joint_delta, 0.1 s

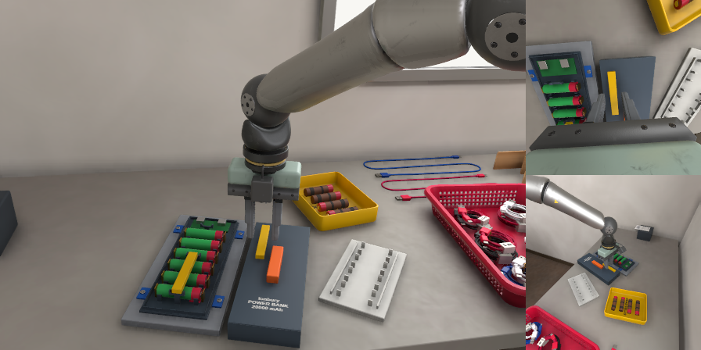R joints 28 50 -28 78 25 59 45, 478 -439 877, 0 0 -100, -96 28 0, 30. Torso joints 488. Camera 604 216 1301, -17 -89 -43, -98 17 3

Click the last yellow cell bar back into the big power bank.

R502509504503504488497500
